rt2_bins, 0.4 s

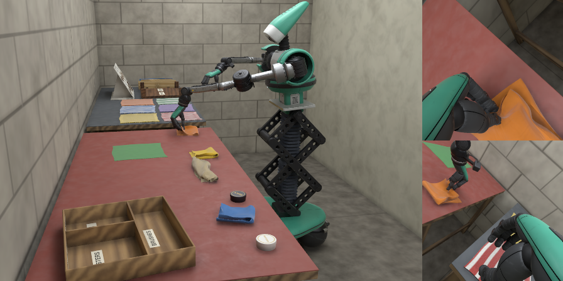R 403 -339 205, 15 11 -98, 91 37 18, 40, tips 15 19 124, 21 75 125, 4 74 125, -12 75 122, -27 77 110. L 623 -38 30, -32 4 -95, -94 11 33, 0, tips 12 -38 126, 18 -50 125, 5 -51 126, -13 -47 122, -27 -49 110. Base. Camera 842 2333 641, -16 -95 -28, -99 16 0

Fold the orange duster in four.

0 128 128 128 128 128 128 149 128 128 128 128 128 128 128 128 128 128 128 128 128 128 128 127 128 128 128 129 128 255 128 128 128 128 128 128 128 128 128 128 128 128 128 128 128 128 128 128
